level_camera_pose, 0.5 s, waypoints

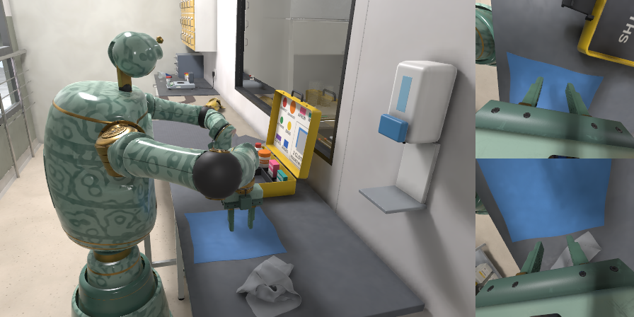R 25 560 855, 1 100 1, 96 -1 26, 46. L -40 565 1091, 0 100 0, 97 0 25, 45. Base. Camera 663, 1 38 93, 100 -3 0
R506640464501600501596499526046 L490641523500600500597500525045 B500500500

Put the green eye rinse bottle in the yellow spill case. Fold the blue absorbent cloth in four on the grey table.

R506643463501600500597499525046 L490644523
